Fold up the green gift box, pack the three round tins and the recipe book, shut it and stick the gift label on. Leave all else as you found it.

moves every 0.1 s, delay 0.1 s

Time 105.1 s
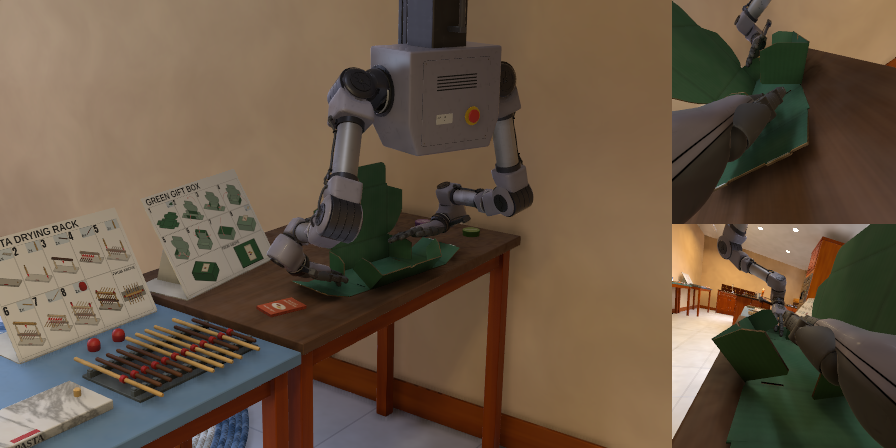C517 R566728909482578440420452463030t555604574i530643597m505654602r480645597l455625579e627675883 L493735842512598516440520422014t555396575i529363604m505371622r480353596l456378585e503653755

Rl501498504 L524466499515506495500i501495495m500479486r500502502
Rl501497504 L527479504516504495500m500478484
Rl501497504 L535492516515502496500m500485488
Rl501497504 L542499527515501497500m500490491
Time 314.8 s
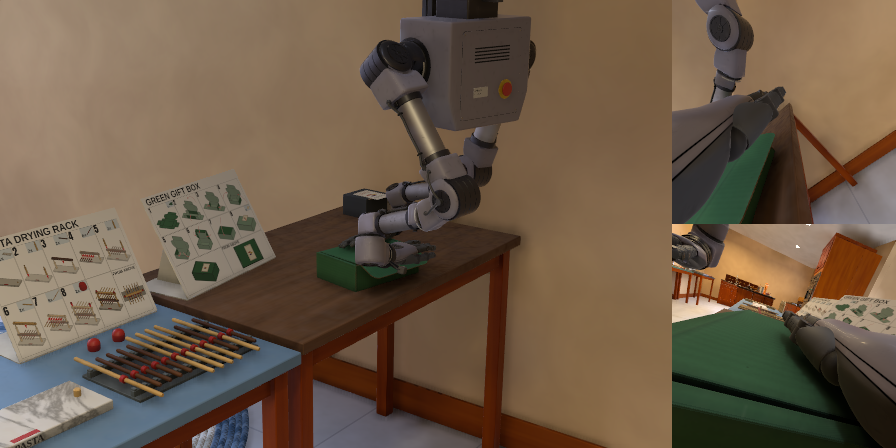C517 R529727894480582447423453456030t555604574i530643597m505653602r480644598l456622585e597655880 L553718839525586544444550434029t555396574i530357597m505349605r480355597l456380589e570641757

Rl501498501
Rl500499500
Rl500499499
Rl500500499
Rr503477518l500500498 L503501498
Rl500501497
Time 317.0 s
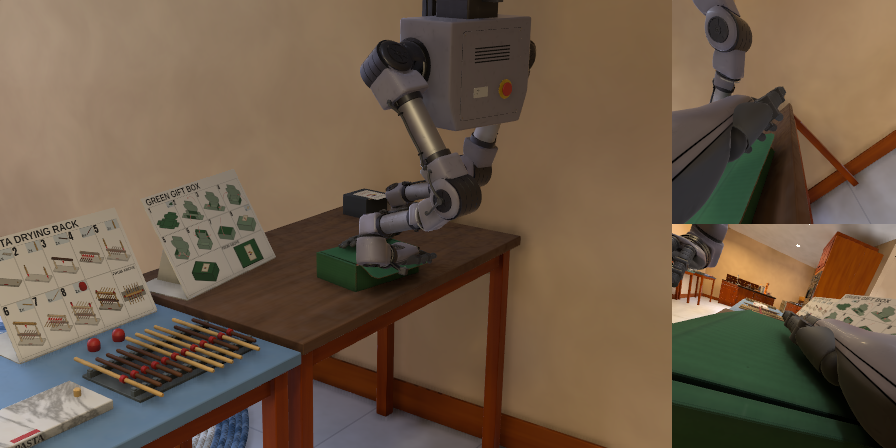C517 R529727894481583447423454456030t555604574i530643597m505653602r480645597l456622585e597655881 L554719839524586545443550434000t556396574i527387620m505388632r484399623l464415610e571641757

Rr503473521 Li499510504m500515503r501514501l502512501
L501502498i499509503m500515502r501514500l502512501
L501504498i499509503m500515501r501513500l502512500
L501506499i499510503m500515501r501512500l502512499
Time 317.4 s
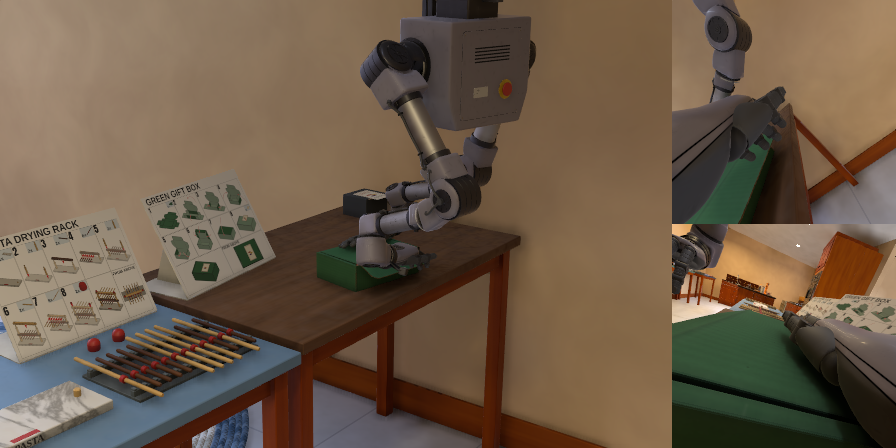C517 R529727894481583447423454456030t555604574i530643597m505653602r480645597l456622585e597655881 L554719839524586544443550434000t556396574i525399624m505407636r486417624l467429612e571641757

L501506499i499510502m500515500r501510500l502508499
L501506499i499511502m500515499r501510499l501506499
Rl500499501 L501507499i499511501m500512499r501510499l501505499
L502507500i499510501m500509498r501510499
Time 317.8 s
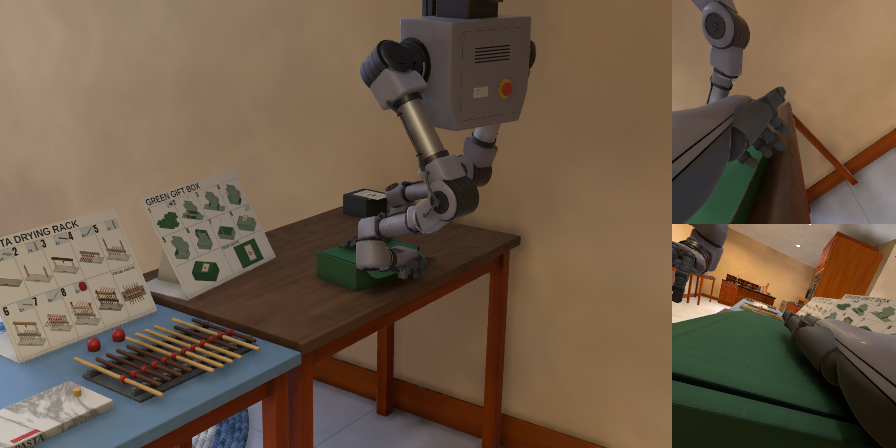C517 R529727894481583447423454456030t555604574i530643597m505653602r480645597l456622585e597655881 L554721839524586545443550434000t556396574i524412627m505426635r487430624l469440611e569642758

L502507499i499510501m500506498r501509499l501503499
L501507499i499510500r501509498
L501508499i499510500m500504498r501507498
L501507500i499511499m500504498
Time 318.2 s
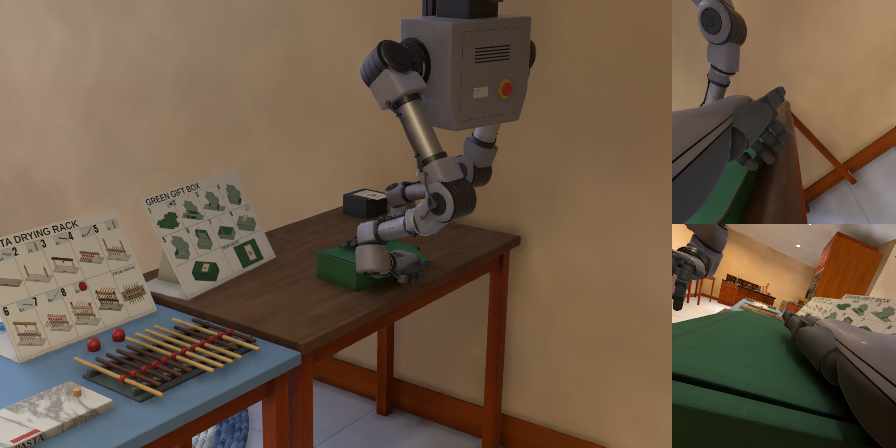C517 R529727894481583447423454456030t555604574i530643597m505653602r480645597l456622586e597655881 L554724840524586545443550434000t555396574i523425628m505434633r488442622l470444610e568643759

L501506500i499510499m500504498r500502500
L501506499i499510499m500504498
Rl500501500 L501506499i499509499m500504498
L500505500i499509498m500503498
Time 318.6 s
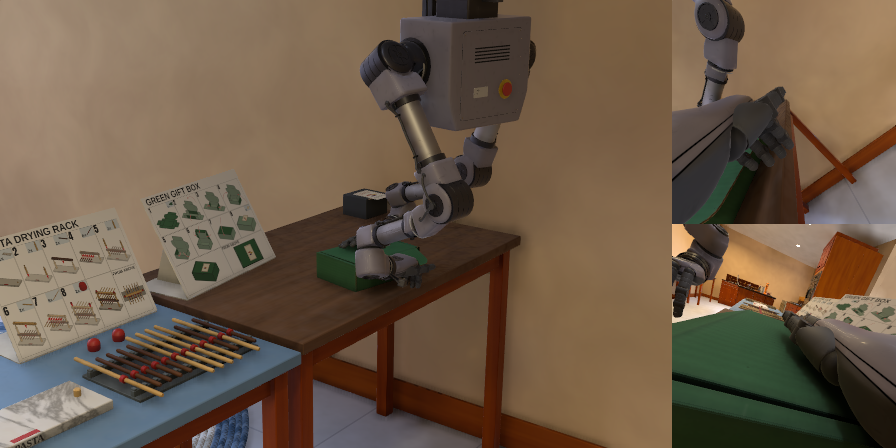C517 R529727894481583447423454456030t555604574i530643597m505653602r480645597l456622586e597655881 L554727840524586545443550434000t555396574i522437627m505439631r489445622l470444610e567645760

L499504501i499507498m500503498
Rr503474521l500501499 L497503503m500503498
L496502505m500503497
R507511495497500492500 L494501507
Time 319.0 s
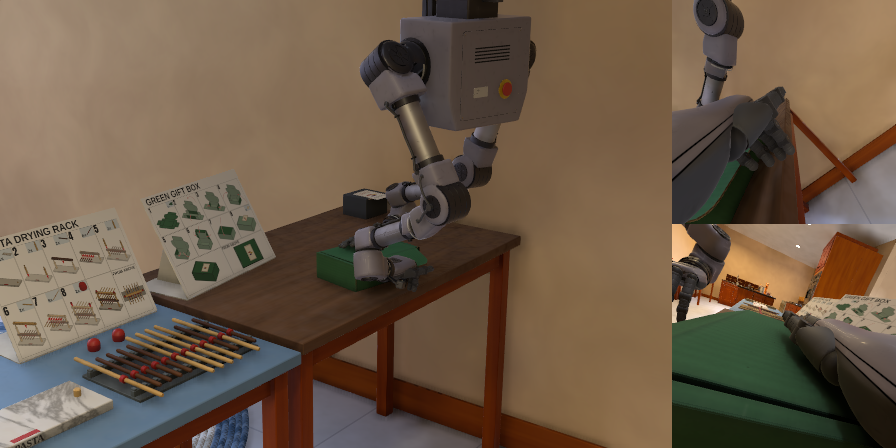C517 R529727894481583447423454456030t555604574i530643597m505653602r480645597l455624584e597655881 L552728842524586545443550434000t555396574i521445625m505443628r489445622l470444610e565646761

R508509495496500490500l500499501 L493500508m500502498
R509505494492499487500 L493496508
R510501494489499485500 L495493506
R509499494488499484500l500499501 L496489506
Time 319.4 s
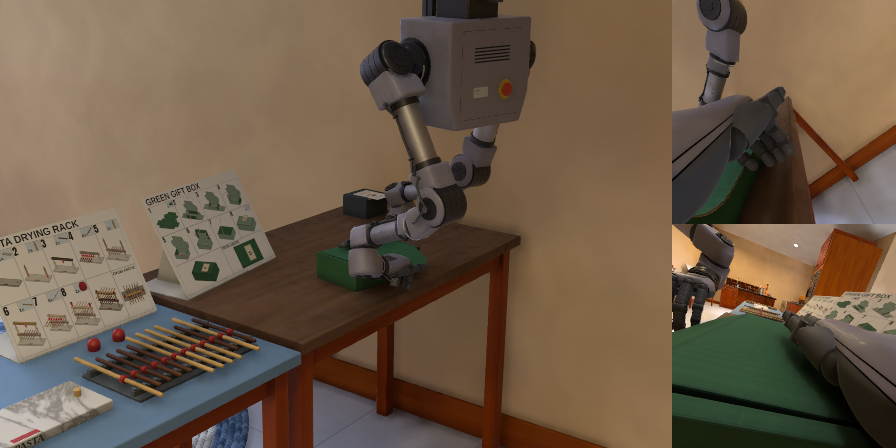C517 R530726893486580442421455458030t555604574i530643597m505653602r480645597l455623584e596655881 L549728845524586544443550434000t555396574i521445625m505445626r489445622l470445609e564648763

R508499495489499485500l500498501 L495487506500499500500l500498499
R507499496489499485500l501498502 L494486507l499496500
R506498496490499486500 L494487507l499495500
R506498497490499486500l500499501 L493488508l499494501
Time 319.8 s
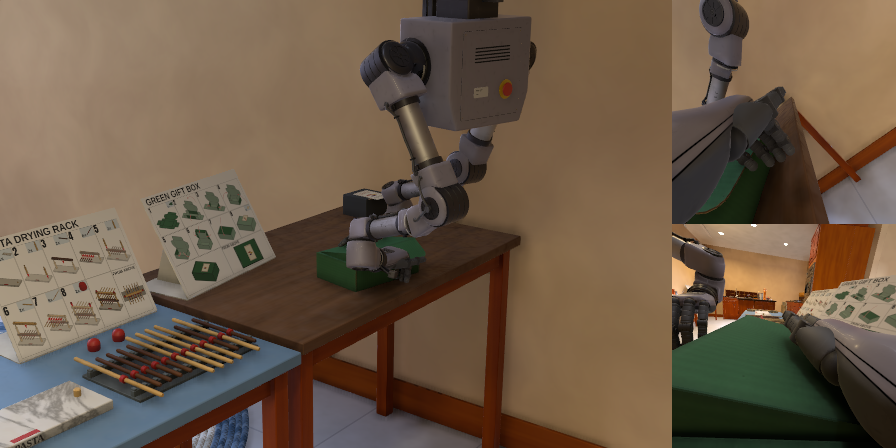C517 R530722892495572431416460464030t555604574i530643597m505653602r480644598l456622585e593653885 L548723847524586544444549434000t555396574i521445625m505445626r489445622l470445609e565647763

R506499497491499487500l500501500 L493489509l499494501
R506500497493499488500 L493490510l499496502
R506501497494499489500 L492492511l500499501
R506503497496499491500r503477518l500500499 L492494511l500502501
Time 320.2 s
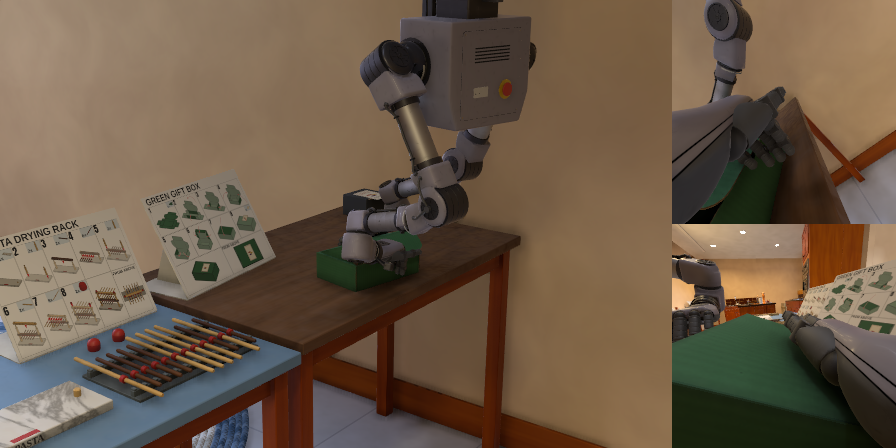C517 R531719892501564423412464468030t555604574i530643597m505653602r480643600l456623585e591652888 L545719850524586544444550434000t555396574i521445625m505445626r489445622l470442610e565648764

R506504498497499492500r503478517l500499500 L491496512l501502500
R506505497 L490497513l501503500
R506506497 L490497512499500499500l500502499
R507508496502499496500r502480516 L493495508497500495500l500500499
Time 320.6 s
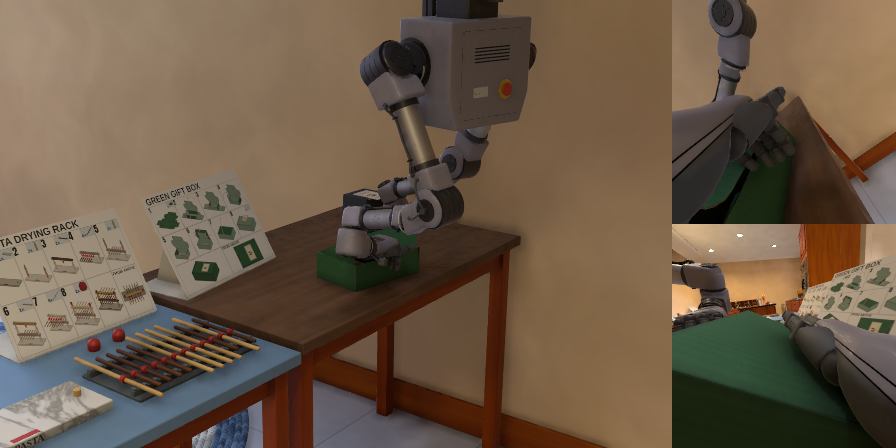C517 R530718892503562421411465469030t555604574i530643597m505653602r480642600l456620588e590651890 L541717854524586544444550434000t555396574i521445625m505445626r489445622l470446610e562649767

R507510496504499497500r502481515l500502497 L497494503494500491500l499495500
R508511496506499499500l499502496 L498492501491500488500l499495500
R507512496506499500500r502481515l499502496 L499491501490501487500l499494500
R507510496504499498500r502482514l499503495 L500494501493501491500l499493501
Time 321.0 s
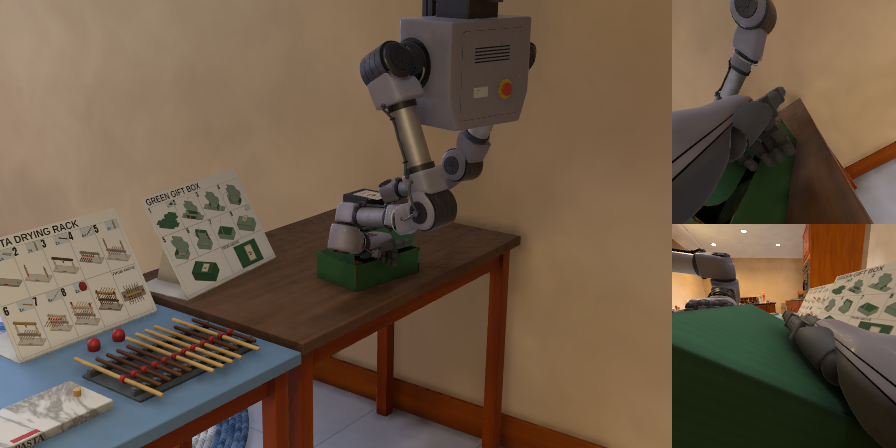C517 R530719892499567426413462467030t555604574i530643597m505653602r480643600l456620588e592652888 L540715855535586536450550429000t555396574i521445625m505445626r489445622l470444609e559652769

R507508496r502482515l499502495 Ll499494502
Rr502482515 Ll500498501
Rr502482515l500501497 Ll500501501
Rt499501500l500500501 Ll501503500
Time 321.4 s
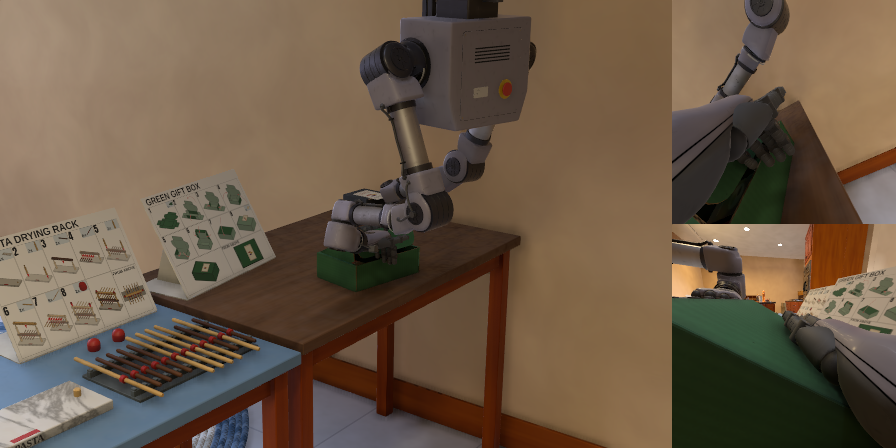C517 R530720892498568427414462466030t555604574i530643597m505653602r480644598l456622584e593653886 L540714855540586532452550427000t555396574i521445625m505445626r489445622l470442609e557653771

Rr502482515l500499503 L498500502l501505500
R506507496501499495500l500499502 L496500502
R506508496503499497500t500500499
R506510496505499499500t501500500r502482516 Ll500499500
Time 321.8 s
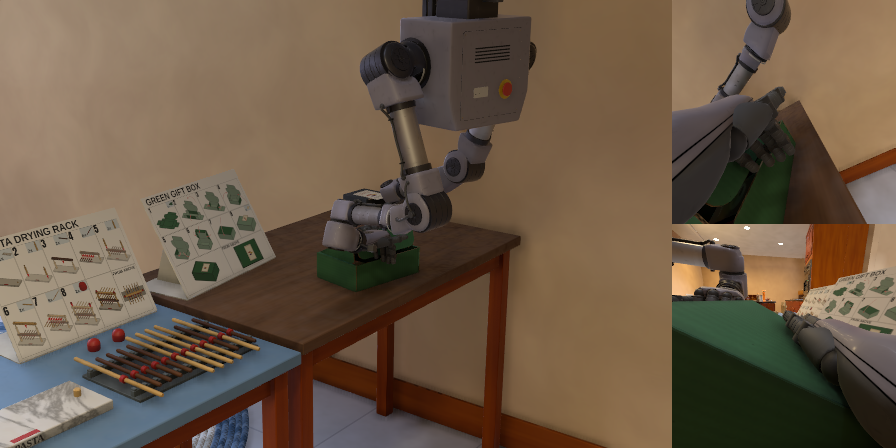C517 R530720892498569428414462466029t555604574i530643597m505653602r480644598l456622586e593653886 L539714856540586532452550428000t555396574i521445625m505445626r489445622l471447609e556653771

R506512496506499500500 Ll499495500
R505513496508499502500 Ll499495500
R505513496508500502500r502482516 L500501500l499495500
R505513495507500502500 Ll499494500
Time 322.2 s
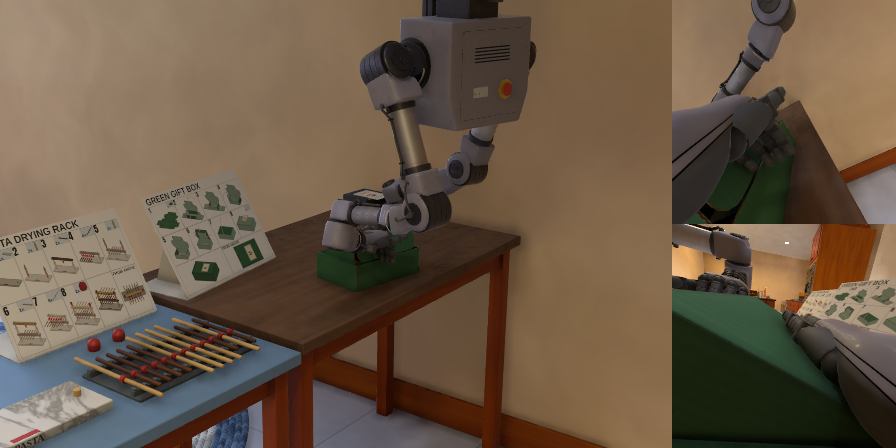C517 R530722893492576435417459462029t556604574i530643597m505653602r480644598l456622585e594654884 L539714856540586532452550428000t555396574i521445625m505445626r489445622l470445609e556653771

R506513495507499501500 L500500501l499494500
R506515495507500501500 L501501500l499493501
R506516495507500502500 L501501500500501501500l499495502
R507517494506500503500t499500501r502485513 L502501499501501501500l500499501
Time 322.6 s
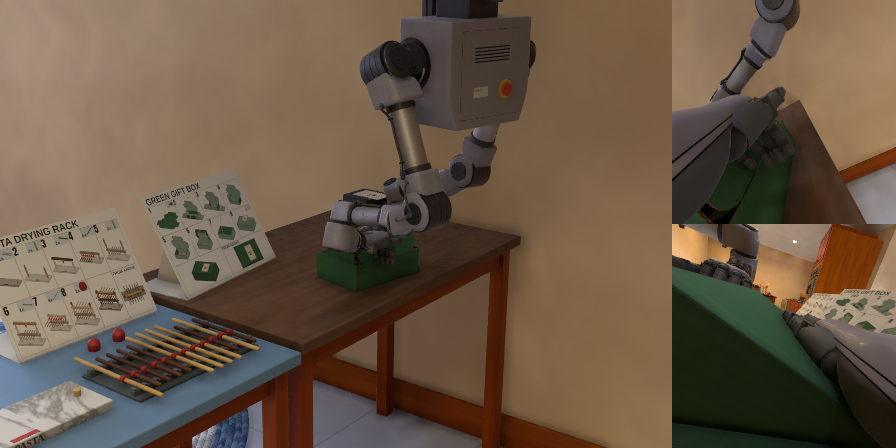C517 R529723894486581443420457457029t556604574i530643597m505653602r480642600l456622585e596655881 L539714855540586533452550428000t555396574i521445625m505445626r489445622l470442609e556653770

R508519493506500503500i500499501 L503501499501500501500l501503500
R508520493507500502500i500500501 L504501498501500501500l501505500
R508522493507500503500t499499502 L504501497501500502500l501505500
R509523492507500503500 L503502496502500503500
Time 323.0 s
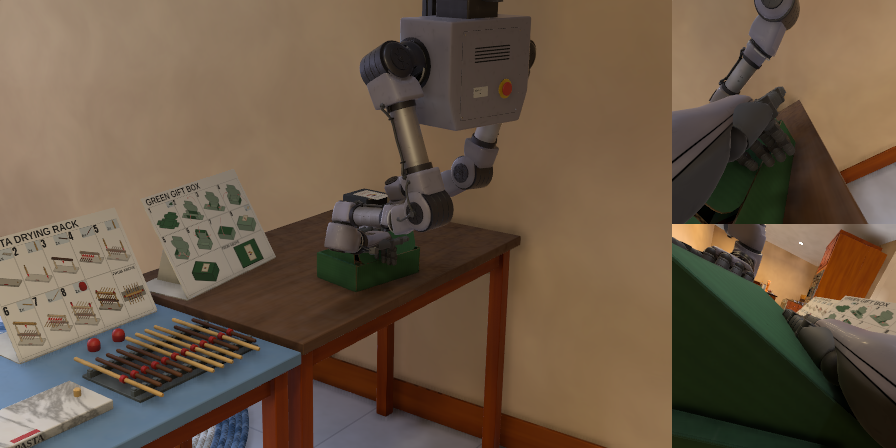C517 R528723896481584450424455454029t556605573i530643597m505653602r481639604l456622585e597656879 L540714855538586534451550429000t555396574i521445625m505445626r489445622l470446609e557652770

R510524492507500502500t498499503r501491507 L503502495502500503500l500501500
R511525491506500501500r501493505 L503501495501500502500l500498499
R512525491506500500500t496499503r501495504 Ll499495500
R503501496500500500500t496499504r501497502 Ll499496500
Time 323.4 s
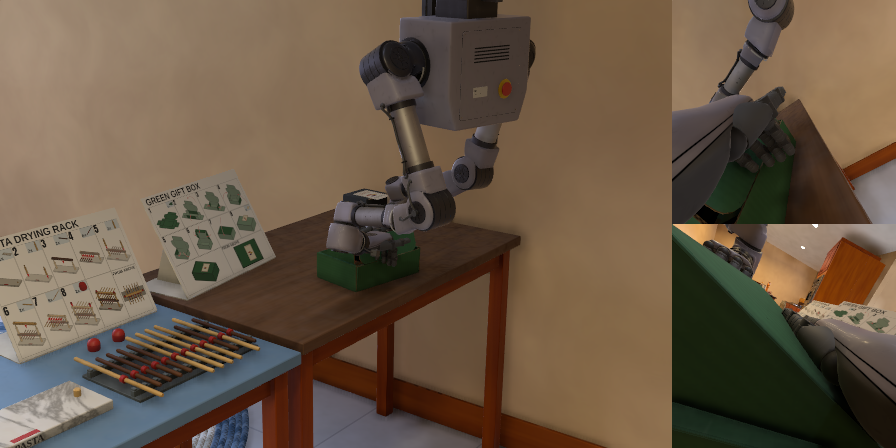C517 R527723896477585453426453452029t558604573i530643597m505653602r481635607l456622585e598656878 L540715855534586537449550430000t555396574i521445625m505445626r489445622l471446609e558651769

Rt495499504r500499501
R503503497501500501500t497500502r500500499
Rr500502499
Rt497501500r500501499 L499500501l500499501
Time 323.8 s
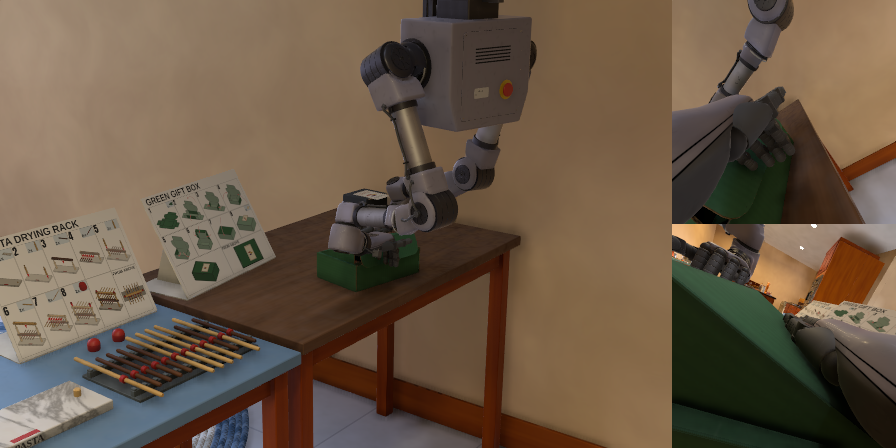C517 R527723896477584451425453453030t553604576i530643597m505653602r481636606l456622585e598656878 L541715854535586536449550430000t555396574i521445625m505445626r489445622l470444609e559652769

Rt499501500r500504497
R500501499t500501499r500506494
R500501499499500499500t502500499r499507493 L500501500
R504503496495500494500t502500499 L504501497501500501500
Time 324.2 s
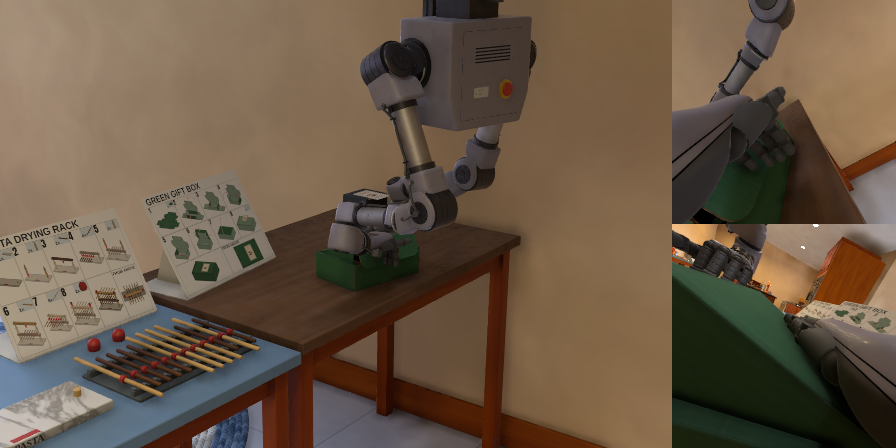C517 R528724895477585452425453452029t552605576i530643597m505653602r480641602l456622585e598656878 L540715854535586536449550430000t555396574i521445625m505445626r489445622l470444610e559651769

R509504492491500489500t502499500 L508501493502500502500l500499500
R510505491489500487500t503499500r500501499 L512502490503500503500l500499499
R508504493489500488500t503499499 L512503489503500504500l500498499
R507504495490500489500t502500499r500499501 L513504487503500504500
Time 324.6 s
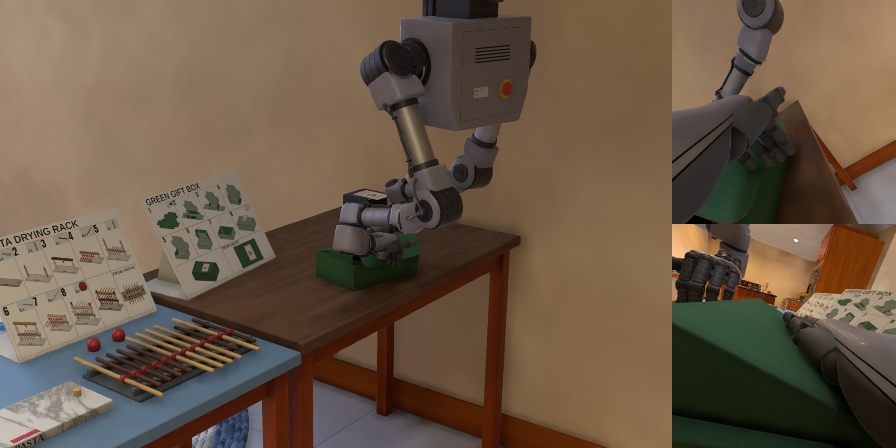C517 R530724893488580442419458458030t555604575i530643597m505654601r480647595l455625581e597655879 L543715851531586539447550432000t555396574i521445625m505445626r489445622l470443609e561650767

R505504495492500490500m500499502l501496506 L514505485503500504500l500501500
R505505496493499491500l501494508 L513505485503500504500
R504505496494499492500r501495506l502493510 L511505488503499504500
Rt501500500m500499501l502492510 L506503492
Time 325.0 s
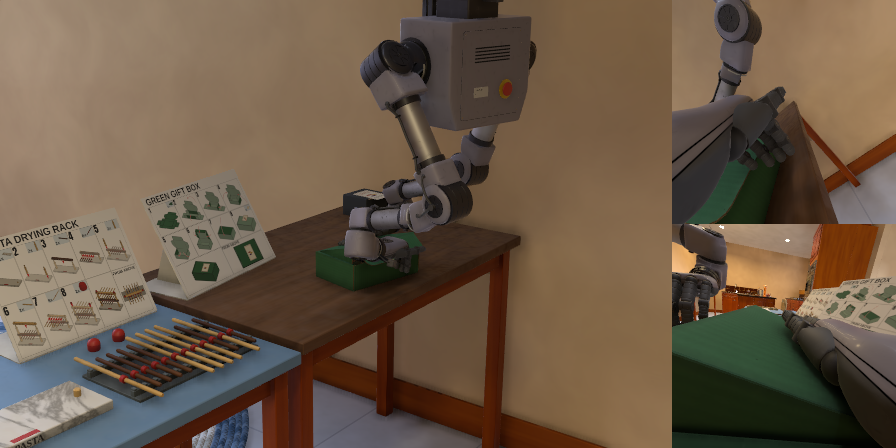C517 R531723892494575434416460462030t556604574i530643597m505654601r479649593l455627579e595654883 L548717846526586543444550434000t555396574i521445625m505445626r489445622l470444609e566646762

Rr501494507l502492509
Rr501494507l502492509
hold
Rt499500500r501493508l502493509
R505507496498500495500l502492509 L499505500500501500500
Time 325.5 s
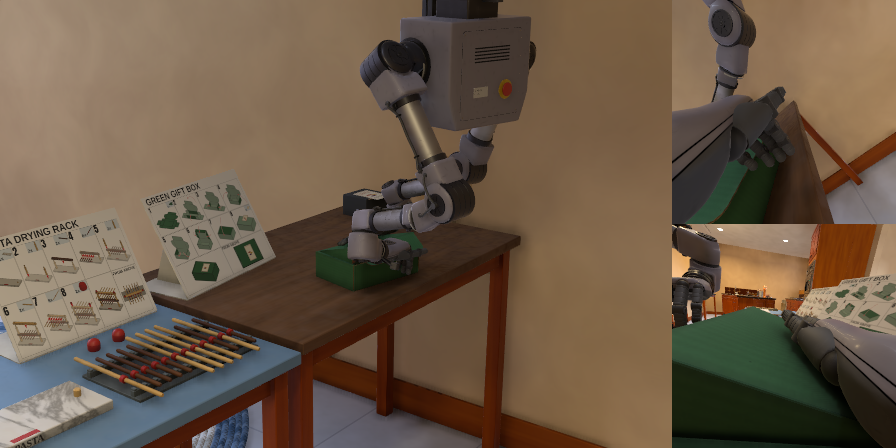C517 R530723892495574433416460463030t557604574i530643597m505654602r480648593l455624582e594654884 L549717845524586544444550434000t555396574i521445625m505445626r489445622l470444609e568645761

R504507497498501495500l502493509 L496509502500502500500
R504507498r501493509l502492509 L493510504
R505506498497500494500r501492509l502493508 L493507505
R505504497495500492500r501491510l501494506 L493502507500501500500
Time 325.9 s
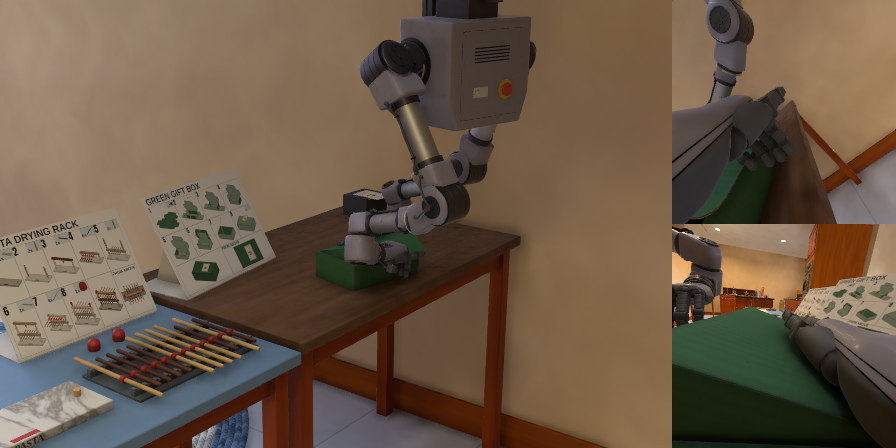C517 R530723893494574433415460464030t556604574i530643597m505653602r480647594l456622586e594654884 L547720846525586544443550435000t555396574i521445625m505445626r489445622l470444609e565647762

R505501496493500490500l501494506 L493498508
R505499496491500489500r501490511 L493495509
R505499497491500489500l501495505 L492494509l500499501
R505499497492500490500r501489511l501495504 L492494509
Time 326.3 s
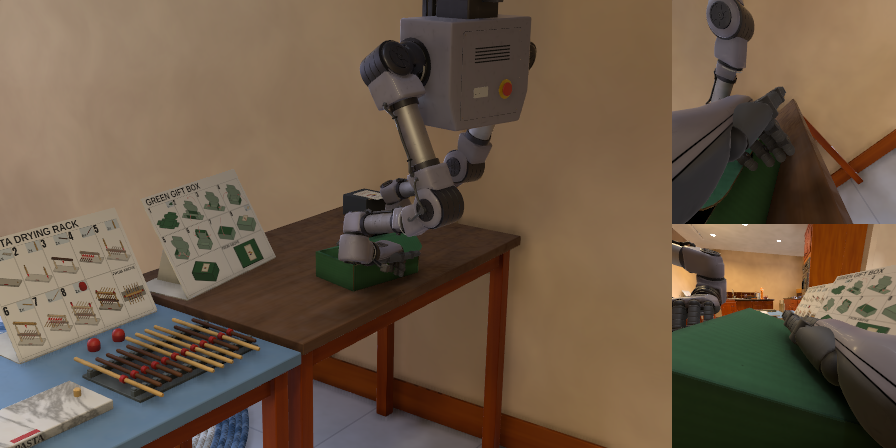C517 R530721893498569428413463467030t556604574i530643597m505653602r480647595l456620587e592652887 L544720850526586544442550436000t555396574i521445625m505445626r489445622l470445609e562649765

R505501497494500491500l501496504 L492495510
R504502498496500493500r501489511l501497503 L492496510l500499501
L492497510l500499500
Rl501498502 L492498510
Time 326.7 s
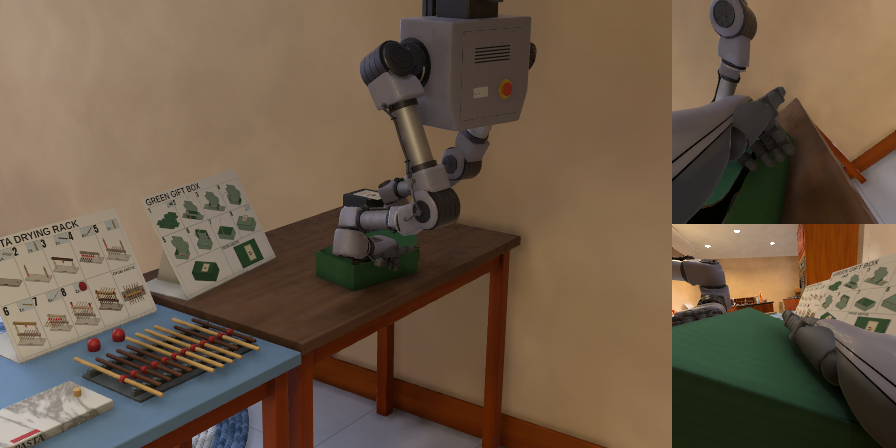C517 R530719893502563422411466470030t556604574i530643597m505653602r480646596l456620588e591651889 L540718854526586544442550436000t555396574i521445625m505445626r489445622l470444610e560651767

Rr501489511 L492498510l499497499
R505506497501500497500l500499501 L492496510499500499500
R505508497503500498500r501488512 L493493509
R505507497503499498500 L496495506l500498500
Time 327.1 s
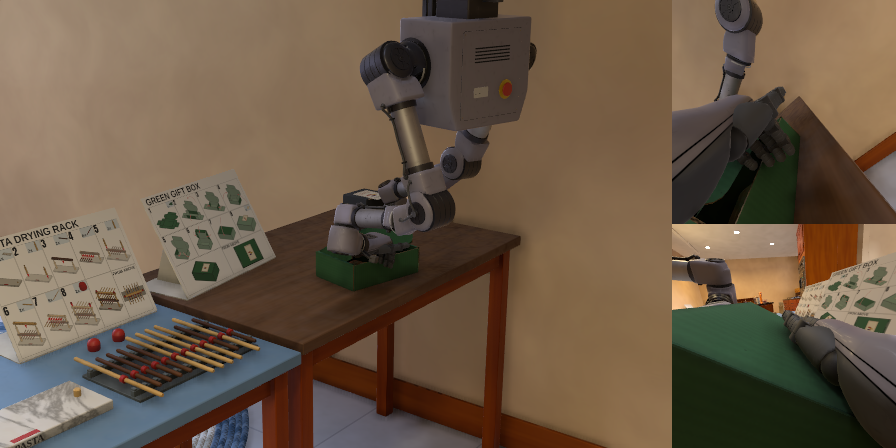C517 R530719893501563423411465470030t556604574i530643597m505653602r480646596l456620588e591651889 L537717858526586543442550435000t555396574i521445625m505445626r489445622l470443609e557652771

Rt499501500 L499498502l500500501
R505506496r501487513l500500499 Ll500501501
Ll501503500
R505506496500500496500 Ll501503500
